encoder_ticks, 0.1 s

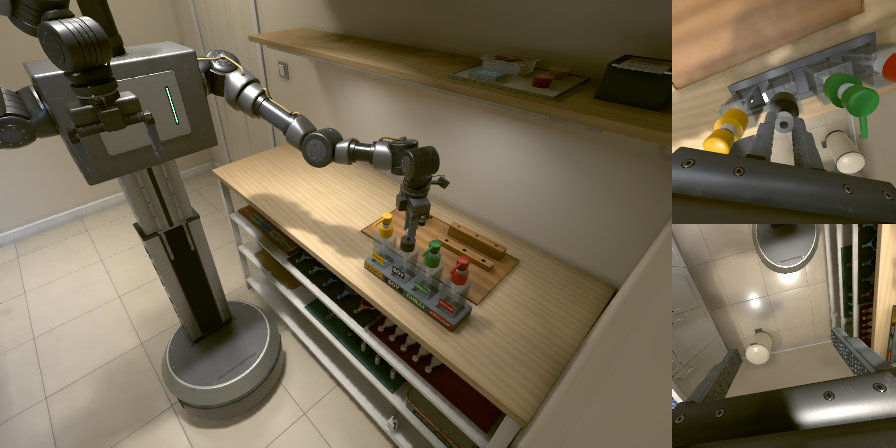R joints 153 13 -121 124 -42 43 -158, 373 -103 510, 0 0 -100, 0 100 0, 110. L joints 58 16 23 41 -49 -105 -100, 672 450 214, 0 0 -100, 84 -54 0, 21. Torso joints 930. Base. Camera 1110 -192 819, -60 51 -61, 66 75 -2
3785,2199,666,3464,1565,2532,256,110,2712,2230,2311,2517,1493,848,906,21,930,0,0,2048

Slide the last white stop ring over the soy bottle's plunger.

3785,2199,666,3464,1565,2532,255,110,2710,2233,2302,2510,1498,862,905,16,930,0,0,2048
